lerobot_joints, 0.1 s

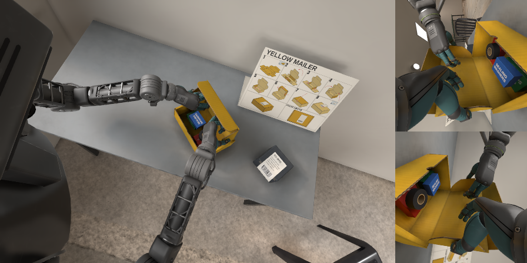R joints 26 19 -43 103 19 -36 -53, 613 14 161, 88 1 -48, 6 99 14, 61, tips 14 6 124, 23 82 125, 6 82 125, -10 41 66. L joints 3 20 -14 118 20 -41 -62, 588 177 162, 84 25 -48, -36 92 -15, 58, tips 15 -8 124, 23 -81 125, 6 -81 125, -10 -40 66. Torso joints 309. Base. Camera 310 -165 913, 25 26 -93, 91 -38 14
{"right_j1.pos": 25.7, "right_j2.pos": 18.7, "right_j3.pos": -42.6, "right_j4.pos": 102.7, "right_j5.pos": 19.4, "right_j6.pos": -36.1, "right_j7.pos": -52.9, "right_grip.pos": 64, "right_thumb_x.pos": 14.3, "right_thumb_y.pos": 5.8, "right_thumb_z.pos": 124.0, "right_index_x.pos": 23.3, "right_index_y.pos": 81.5, "right_index_z.pos": 125.4, "right_middle_x.pos": 6.2, "right_middle_y.pos": 82.0, "right_middle_z.pos": 125.2, "right_ring_x.pos": -10.0, "right_ring_y.pos": 40.6, "right_ring_z.pos": 66.2, "left_j1.pos": 2.7, "left_j2.pos": 20.3, "left_j3.pos": -14.4, "left_j4.pos": 118.2, "left_j5.pos": 19.7, "left_j6.pos": -41.2, "left_j7.pos": -61.8, "left_grip.pos": 61, "left_thumb_x.pos": 14.7, "left_thumb_y.pos": -8.2, "left_thumb_z.pos": 124.3, "left_index_x.pos": 23.5, "left_index_y.pos": -81.5, "left_index_z.pos": 125.2, "left_middle_x.pos": 6.1, "left_middle_y.pos": -81.5, "left_middle_z.pos": 125.5, "left_ring_x.pos": -9.7, "left_ring_y.pos": -39.9, "left_ring_z.pos": 66.0, "t1.pos": 309.1, "forward.pos": 0.0, "left.pos": 0.0, "turn_left.pos": 0.0}

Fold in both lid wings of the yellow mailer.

{"right_j1.pos": 26.0, "right_j2.pos": 20.0, "right_j3.pos": -43.0, "right_j4.pos": 103.2, "right_j5.pos": 20.8, "right_j6.pos": -35.8, "right_j7.pos": -53.6, "right_grip.pos": 57, "right_thumb_x.pos": 15.1, "right_thumb_y.pos": 7.8, "right_thumb_z.pos": 124.1, "right_index_x.pos": 23.4, "right_index_y.pos": 76.5, "right_index_z.pos": 125.4, "right_middle_x.pos": 6.3, "right_middle_y.pos": 77.0, "right_middle_z.pos": 125.2, "right_ring_x.pos": -10.0, "right_ring_y.pos": 40.5, "right_ring_z.pos": 66.5, "left_j1.pos": 3.1, "left_j2.pos": 22.3, "left_j3.pos": -14.6, "left_j4.pos": 118.2, "left_j5.pos": 22.1, "left_j6.pos": -41.0, "left_j7.pos": -62.6, "left_grip.pos": 55, "left_thumb_x.pos": 14.8, "left_thumb_y.pos": -9.6, "left_thumb_z.pos": 124.4, "left_index_x.pos": 23.5, "left_index_y.pos": -76.4, "left_index_z.pos": 125.2, "left_middle_x.pos": 6.1, "left_middle_y.pos": -76.4, "left_middle_z.pos": 125.5, "left_ring_x.pos": -9.7, "left_ring_y.pos": -40.3, "left_ring_z.pos": 66.1, "t1.pos": 309.2, "forward.pos": 0.0, "left.pos": 0.0, "turn_left.pos": 0.0}
